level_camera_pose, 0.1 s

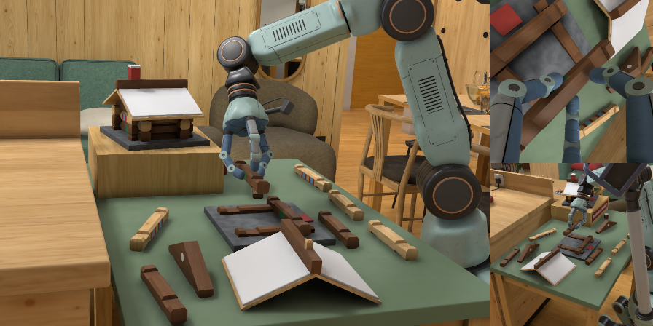R 30 311 1157, 15 80 -58, -77 -28 -58, 32, tips 0 -20 146, 28 16 147, -17 11 146. Base. Camera 426, 1 25 97, 100 -6 0
R507578539515580442423472442032t500500500i500500500m500500500 B500500500

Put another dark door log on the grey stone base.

R507579539515580442424473442018t500506498i499499500m505494497
